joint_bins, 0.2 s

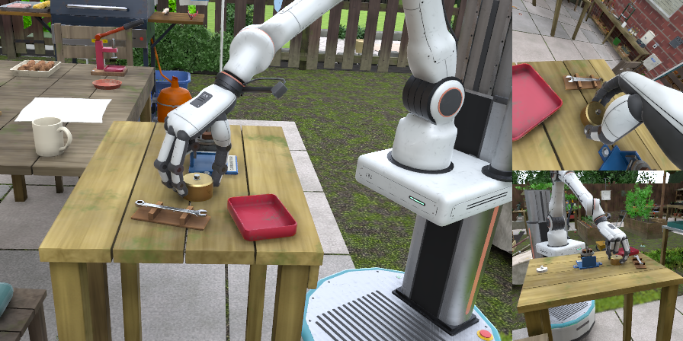R joints 9 17 108 17 22 -36, 694 -54 30, 2 0 -100, 100 4 2, 58, tips 23 25 177, 34 105 178, 9 105 178, -14 61 79, -31 59 72. Torso joints 421. Base. Camera 1139 784 477, -53 -75 -40, -83 55 6

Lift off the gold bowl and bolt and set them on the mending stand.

128 128 128 128 128 128 112 128 123 128 128 131 128 128 130 128 128 128 128 128 128 128 128 128 128 128
